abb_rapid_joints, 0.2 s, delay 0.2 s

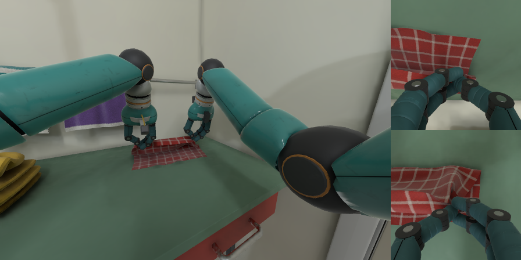R joints 63 3 9 71 2 -95 90, 668 -139 943, 47 8 -88, 17 -99 0, 0, tips 0 -6 145, 12 3 147, -12 2 145. L joints 71 11 -29 68 20 -97 -38, 637 46 941, 46 9 -89, -20 98 -1, 0, tips 0 4 145, 12 1 146, -12 -2 147. Torso joints 482. Base. Head -14 14. Camera 199 -23 1088, 94 -24 -24, -24 -97 0
T_ROB_R: MoveAbsJ [63.0,2.8,8.7,71.2,1.5,-94.7,90.0], vmax, fine, tool0;
T_ROB_R: g_MoveTo 0.0;
T_ROB_R: Set_thumb [0.0,-6.0,145.1];
T_ROB_R: Set_index [11.5,2.8,146.5];
T_ROB_R: Set_middle [-11.5,1.9,145.4];
T_ROB_L: MoveAbsJ [70.9,11.0,-29.4,67.8,19.9,-96.6,-38.4], vmax, fine, tool0;
T_ROB_L: g_MoveTo 0.0;
T_ROB_L: Set_thumb [0.0,4.0,145.1];
T_ROB_L: Set_index [11.5,1.0,145.9];
T_ROB_L: Set_middle [-11.5,-1.8,146.5];
Set_torso [481.8];
Set_base [0.0,0.0,0.0];
Set_head [-14.1,14.0];

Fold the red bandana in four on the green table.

T_ROB_R: MoveAbsJ [63.0,2.8,8.9,72.4,1.6,-89.2,89.6], vmax, fine, tool0;
T_ROB_R: Set_thumb [0.0,15.1,132.8];
T_ROB_R: Set_index [11.5,-14.8,137.4];
T_ROB_R: Set_middle [-11.5,-12.3,137.7];
T_ROB_L: MoveAbsJ [72.1,12.2,-30.6,68.0,17.0,-92.7,-38.4], vmax, fine, tool0;
T_ROB_L: Set_thumb [0.0,-18.0,131.8];
T_ROB_L: Set_index [11.5,16.9,136.5];
T_ROB_L: Set_middle [-11.5,16.0,137.2];
Set_base [0.1,0.0,0.0];
